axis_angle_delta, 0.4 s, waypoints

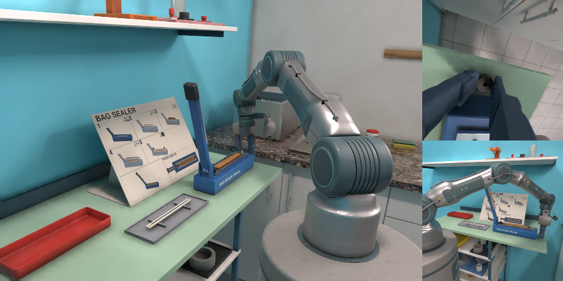R 714 107 27, -10 -16 -98, -52 -83 19, 24. Base. Camera -635 306 514, 96 -2 -30, -1 -100 4

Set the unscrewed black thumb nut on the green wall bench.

position: 0.0 0.0 -1.1; rotation: 0.71 -0.71 0.05 0.1; gripper: 1.9
base: 0.0 0.0 0.0
